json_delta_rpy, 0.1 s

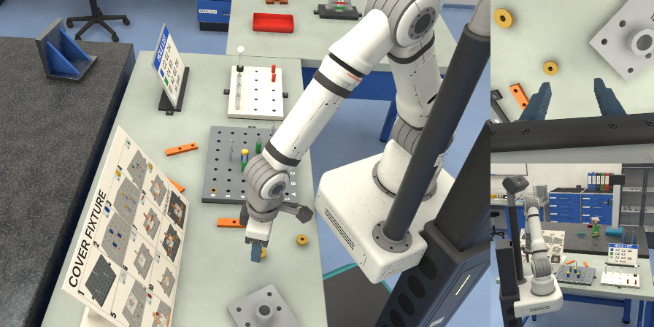R 29 442 955, 1 -1 -100, -78 62 -1, 58. Base. Camera -497 773 1816, 63 -34 -70, -44 -90 4

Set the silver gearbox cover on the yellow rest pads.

{"arm": {"position": {"x": -25.1, "y": 9.3, "z": -4.7}, "rotation": {"roll": 0.0, "pitch": 0.1, "yaw": -0.8}}}
